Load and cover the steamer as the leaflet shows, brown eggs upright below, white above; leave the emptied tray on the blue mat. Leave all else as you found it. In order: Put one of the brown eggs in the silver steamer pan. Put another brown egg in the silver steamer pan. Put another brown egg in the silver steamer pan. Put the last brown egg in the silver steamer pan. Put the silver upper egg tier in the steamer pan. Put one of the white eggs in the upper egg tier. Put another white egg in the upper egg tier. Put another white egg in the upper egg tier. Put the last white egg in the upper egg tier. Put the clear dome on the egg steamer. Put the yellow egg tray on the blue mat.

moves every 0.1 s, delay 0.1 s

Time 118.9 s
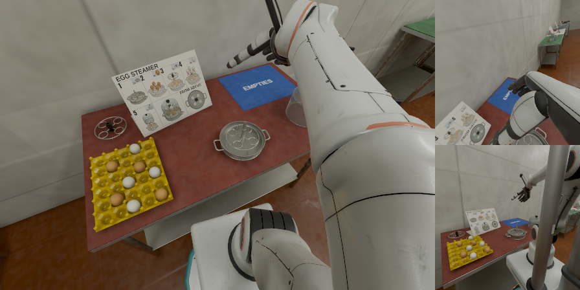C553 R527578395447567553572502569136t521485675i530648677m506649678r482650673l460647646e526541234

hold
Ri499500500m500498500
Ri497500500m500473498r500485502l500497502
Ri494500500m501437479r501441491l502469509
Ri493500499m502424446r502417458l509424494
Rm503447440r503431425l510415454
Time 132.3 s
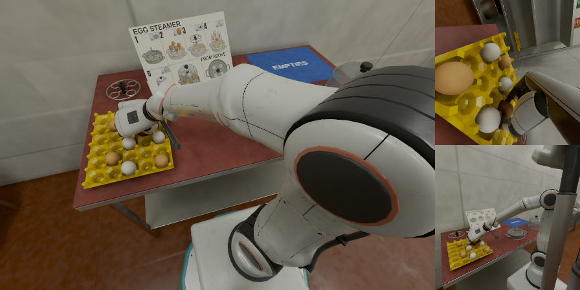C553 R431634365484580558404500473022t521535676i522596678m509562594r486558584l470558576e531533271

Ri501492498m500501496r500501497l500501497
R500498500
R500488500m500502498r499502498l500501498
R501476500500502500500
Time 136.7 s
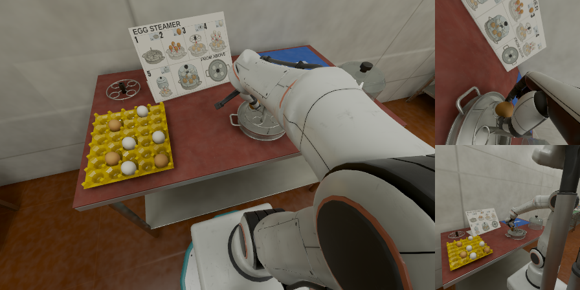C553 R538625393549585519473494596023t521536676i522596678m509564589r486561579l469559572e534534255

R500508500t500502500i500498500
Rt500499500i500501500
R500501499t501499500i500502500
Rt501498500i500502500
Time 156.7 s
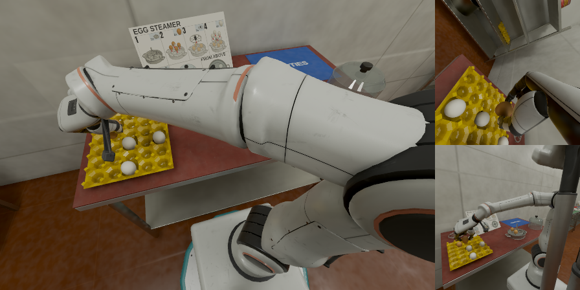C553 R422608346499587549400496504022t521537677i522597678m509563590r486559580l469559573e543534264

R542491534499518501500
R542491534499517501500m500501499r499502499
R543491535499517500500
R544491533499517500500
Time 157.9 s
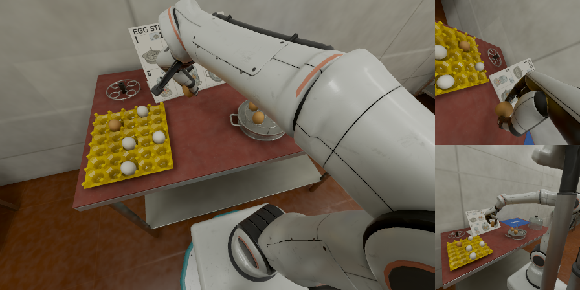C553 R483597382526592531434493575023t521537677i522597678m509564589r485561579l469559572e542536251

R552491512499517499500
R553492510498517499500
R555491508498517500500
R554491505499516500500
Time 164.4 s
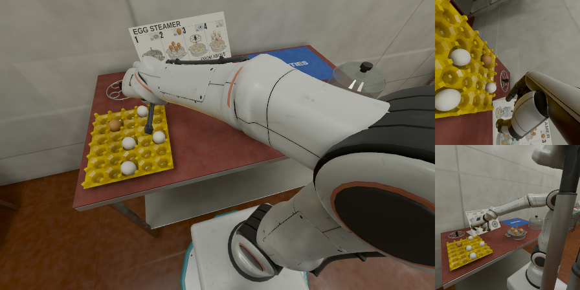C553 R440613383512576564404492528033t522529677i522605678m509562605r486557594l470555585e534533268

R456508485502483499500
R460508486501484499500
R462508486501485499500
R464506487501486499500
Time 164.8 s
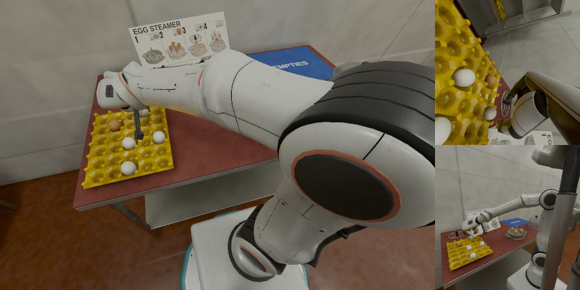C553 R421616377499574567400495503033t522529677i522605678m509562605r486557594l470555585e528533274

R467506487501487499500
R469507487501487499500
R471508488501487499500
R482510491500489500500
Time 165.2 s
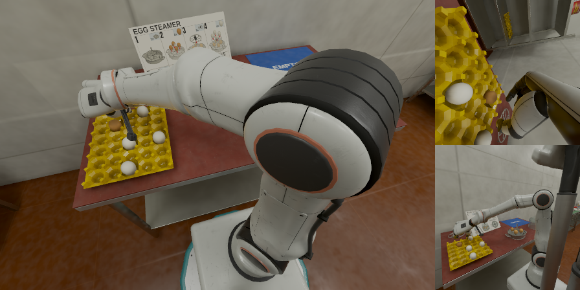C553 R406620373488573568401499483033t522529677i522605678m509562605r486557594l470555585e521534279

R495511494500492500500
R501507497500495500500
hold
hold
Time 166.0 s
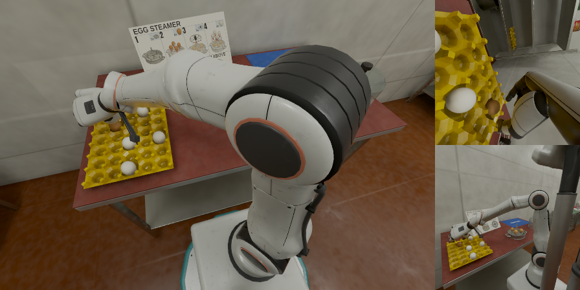C553 R402626370481573566404499473033t522529677i522605678m509562605r486557594l470555585e518534281

R501516499t500504500i500498500
R501516499t500506500i500492500
R501513499i500489500
R501507500t500505500i500495500
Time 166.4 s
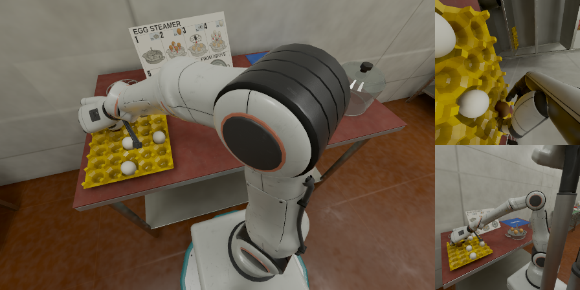C553 R402633370482573566404500473027t522533677i522600678m509562605r486557594l470555585e516535283

Rt500501500
Rt500504499i500497499r500500499l501500499
Rt500507498i500493498m500500496r500500496l501501497
Rt501510498i501490498l501501496
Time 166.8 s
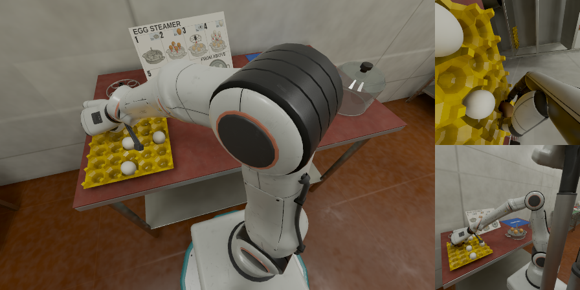C553 R402634370482573566404500473023t521534677i522597678m509562605r486557593l470555584e516535284

Ri501491498m500500495r500500496l501501496
Rt501510498m500500495r500500496l501501496
Rr499500496
Rm500500496r499501496l500501497
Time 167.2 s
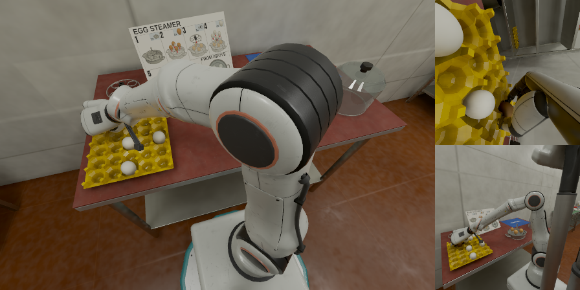C553 R402634370482573566404500473022t522535676i522595678m509562598r486557587l471557579e515535284

R501499499m500500496r500501496l500500497
Ri501491498m500500496r500501496l500501497
R501497499m500500496r500501496l500501497
R500487500m500501496
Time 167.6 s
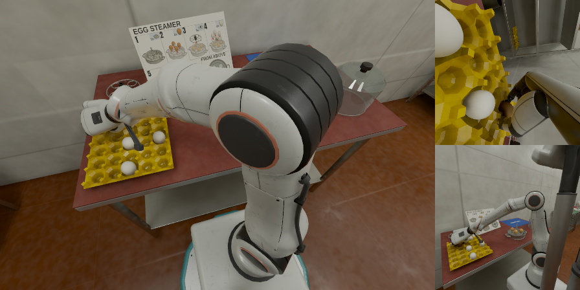C553 R402634370482573566404500473022t522535676i522596678m509562593r486558583l470558575e516535283

R501476500r499502498l500501498
R506470500499503501500
R511470501498506501500
R515471503498507500500m500501499r500502499
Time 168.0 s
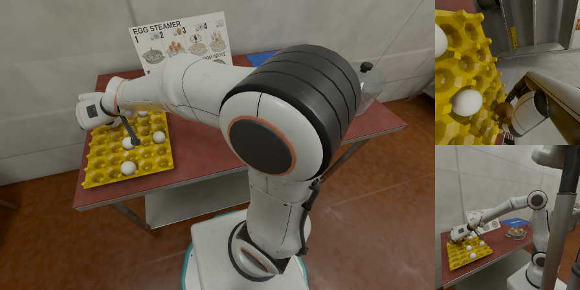C553 R403624370483574565403499476023t522535676i522595678m509563590r486560580l469559573e521534279

R531480506498508500500
R548487508498508500500
R556490509497509500500
R555491510497509500500
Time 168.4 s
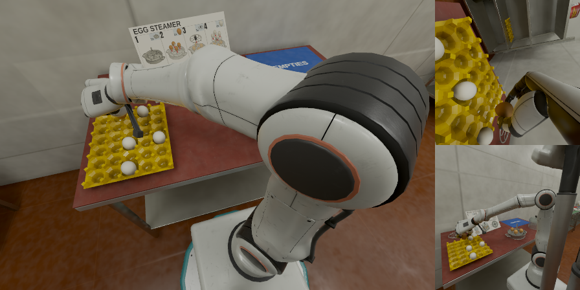C553 R419616372490576565401498487023t522535676i522595678m509564589r486561580l469559572e531533271

R556492510497509500500
R557492510498510500500
R556492510498510499500
R555492510497509499500
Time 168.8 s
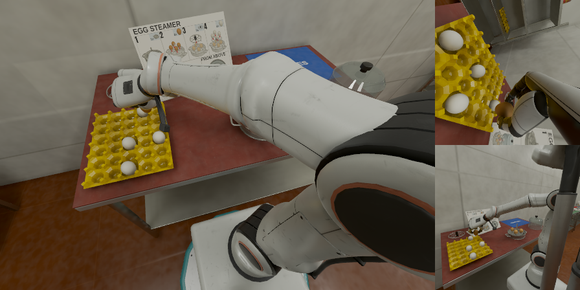C553 R442612376497578563400495501023t522535676i522595678m509564589r486561579l469559572e539534260

R556492511497510499500
R556492511497510499500
R556492510497510499500
R555491510497509499500
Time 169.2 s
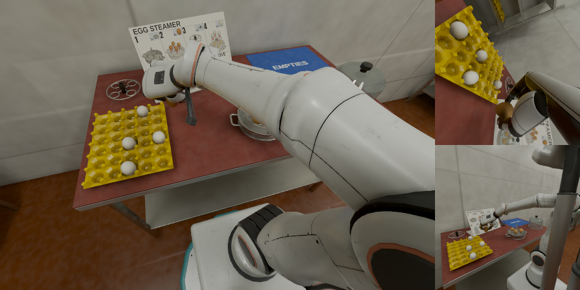C553 R466609380504580559401495514023t522535676i522595678m509564589r486561580l469559572e541536250

R555492510497509498500
R556492510497510498500
R556491510497510499500
R554491510497510499500
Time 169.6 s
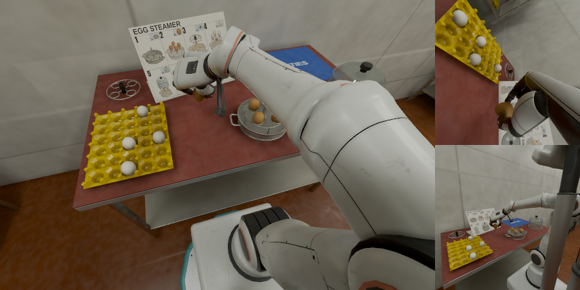C553 R490605384511583555404495527023t522535676i522596678m509564589r486561579l469559572e536537244

R556492511497510499500
R554492511497509499500
R556491511497509499500
R554492510497509499500
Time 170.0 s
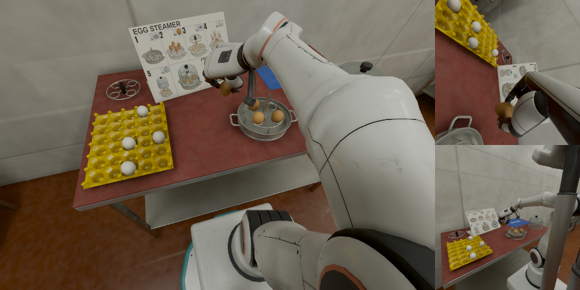C553 R514602388517585550408496539023t522535676i522595678m509564589r486561579l469559572e529537246

R555491511497510499500
R555492511497510499500
R556495510497510499500
R553502510498509499500
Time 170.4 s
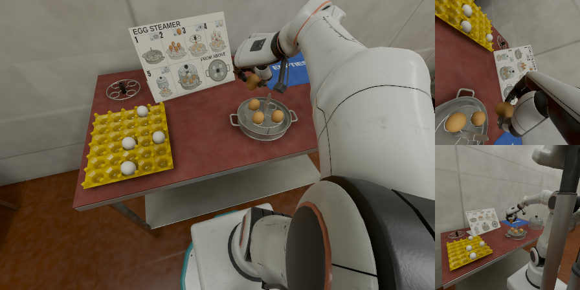C553 R538598392523587543415497552023t522535676i522595678m509564589r486561579l469559572e526535254

R543516509498508499500
R533529507498507499500
R519538504499505499500
R508541502500503499500
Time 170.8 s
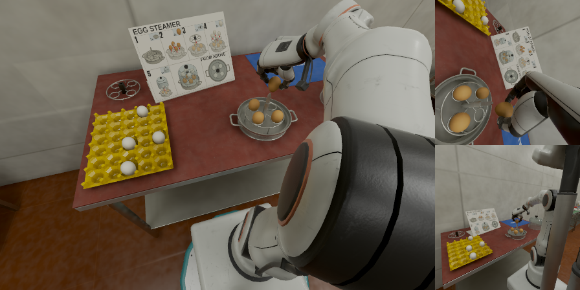C553 R555607395527589537421499561023t522535676i522595678m509564589r486561579l469559572e527533262

R502534501
R500524500500501499500
R499512499
hold
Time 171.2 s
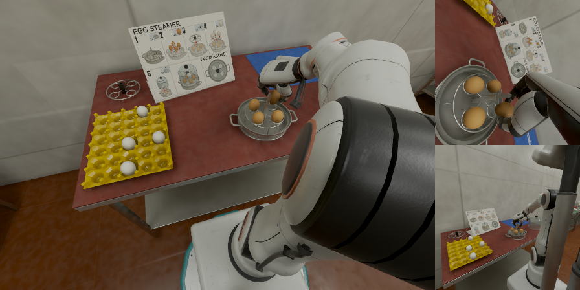C553 R556620395528589535422500563023t522535676i522595678m509564589r486561580l469559572e528533264

R500499500
hold
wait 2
R499499500
hold
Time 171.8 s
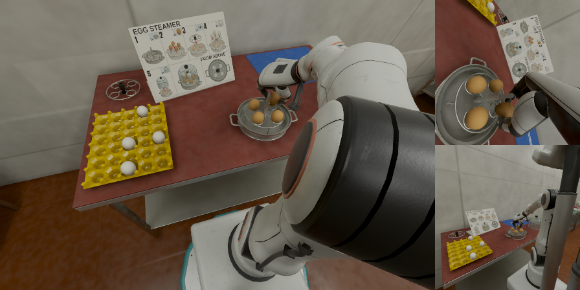C553 R556620395529589536422500563023t522535676i522595678m509564589r486561579l469559572e528533264

hold
R500500500501500500500
R499503499504500499500
R499507497507500498500
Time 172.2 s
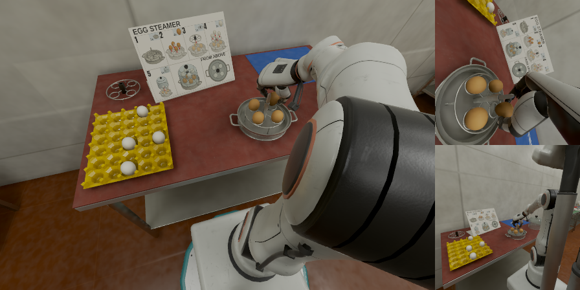C553 R556621395529588537422499563023t522535676i522595678m509564589r486561579l469559572e528533263

R499510497508500498500
R500512497508500499500
R501512498
R501511499t500507499i501493499
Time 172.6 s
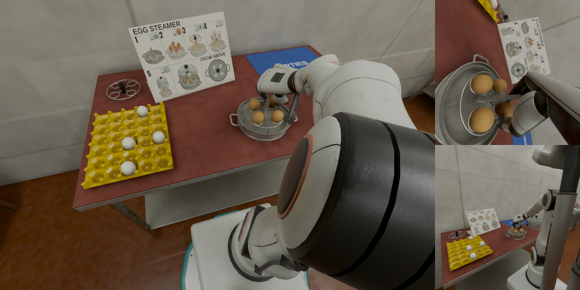C553 R556625395531583546422494563023t522535676i522595678m509564589r486561579l469559572e526534260

R500507500t500502500i500498500
Rt500499500i500501500
Rt500499500i500502500
R500501500t500498500i500502500
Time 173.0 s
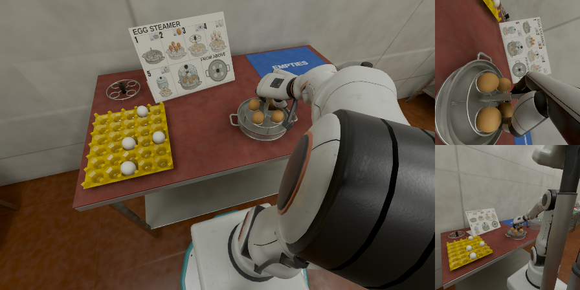C553 R556627395531583547422494563025t521534677i522597678m509564589r486561579l469559572e527534261

Rt500498500i500503500
Rt500496500i500505500m500499503r500499502l500499502
Rm500499508r500500505
Ri500503500m500499508r500498505l501497507
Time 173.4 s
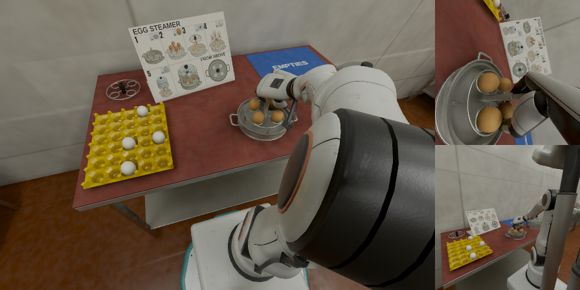C553 R556628395531583547422494563030t521531677i522601678m509563591r486560581l469559573e527534261

R500498500t500505500i499498500m499499513r500497512l502497511
R500488499t500506500i499496500l501498509
R500476499500499499500t500506500i500496500
R500462500500498499500t500501500i500499500
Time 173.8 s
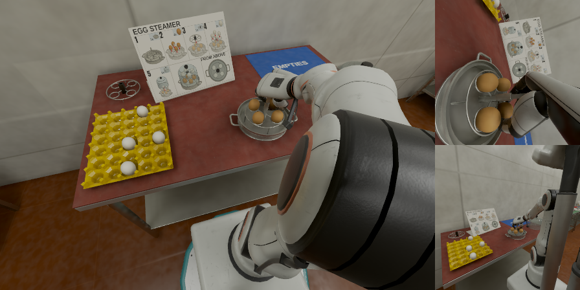C553 R556624395531583547422494562025t521534677i521600678m509562604r486557593l470555584e526534259

R498454501500497500500t500504499i500496499m500500499r500500499l501500499
R492451502500497501500t501508498i501492498m500500496r500500496l501500496
R482454504499496500500t500499500i500501500m500500501r500500501l501500500
R468468508499494500500t500501500i500499500m500500501r500500501l500500501
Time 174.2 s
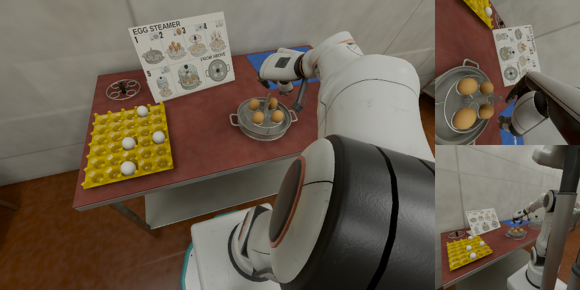C553 R553605395529583548419494559016t522540675i522595677m509561602r486557591l470555582e524535255

R456481511499493500500t500504500i500496500m500500498r500501498l500501498
R450492512499493500500t501508499i501492499m500500495r500500496l501500496
R448495512500493501500t499497501i499502501m500501502r500500502l500500502
R447496512500493501500i499504501m500500503r500500503l500500503
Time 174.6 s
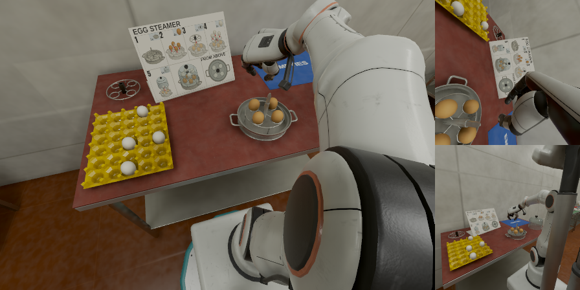C553 R534597400525584549414496551011t522544675i523592677m509561600r486557590l470556581e528534256

R448496512501493501500t499493501r500500503l500500503
R447496512501492501500m500500502
R448496512500492502500
R448496512500492502500
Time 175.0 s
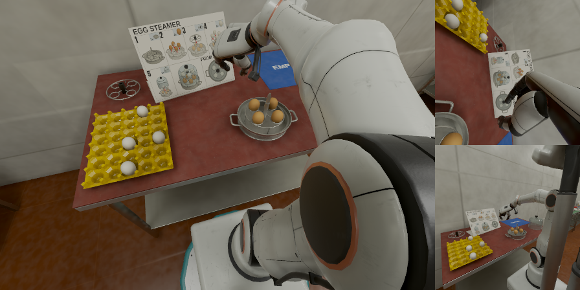C553 R511596405520584551409497542021t521536677i522597678m509561604r486557593l470555584e531533262

R449497511500492501500
R448497511501493501500
R448497512501493502500
R448496512500492502500
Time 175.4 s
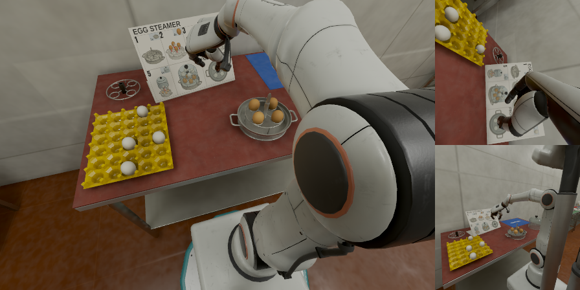C553 R488594411515584552406497533021t521536677i522597678m509561605r486557593l470555584e531533271

R449496512500492501500
R447496512500492502500
R449497512500493502500
R449496511501493502500
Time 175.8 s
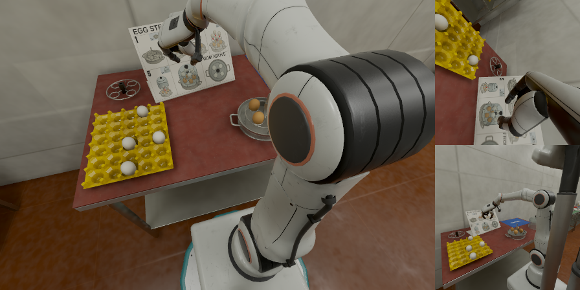C553 R465593416509585552403497522022t521536677i522597678m509561605r486557593l470555584e526534284

R448496511501492501500
R449496512500492501500
R450497512500493502500
R449496512501493502500
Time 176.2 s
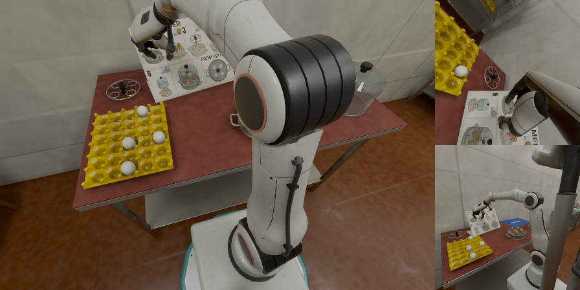C553 R442591421504585552401497512022t521536677i522597678m509561605r486557593l470555584e517538298

R450496512501493501500
R448496512500492501500
R449496512500492502500
R453496511501493502500
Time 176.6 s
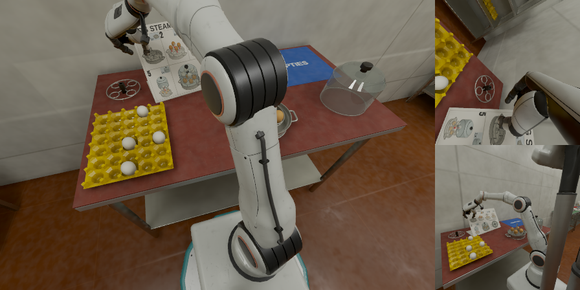C553 R419590426499586551400498502022t521536677i522597678m509561605r486557593l470555584e505548312

R457496511501494502500
R463499510501495502500
R472504507500496501500
R478505506501496501500
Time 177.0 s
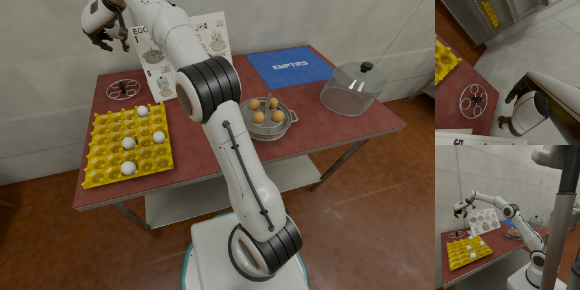C553 R401589430494586551400497494022t521536677i522597678m509561605r486557593l470555584e494561324

R479505506501496502500
R479510505500497501500
R481523505500497501500
R484534505500497501500
